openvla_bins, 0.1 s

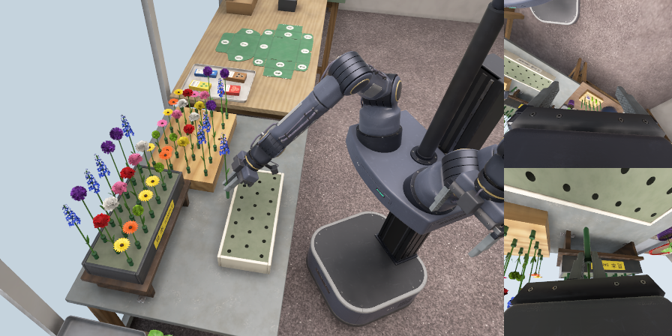R -83 59 1266, -66 60 46, 22 74 -64, 14. L 432 127 797, -18 70 69, 37 70 -61, 110. Base. Camera 1914, 1 -66 -75

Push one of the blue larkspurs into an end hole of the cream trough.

129 143 116 128 126 125 31 128 128 128 128 128 128 255 128 128 128
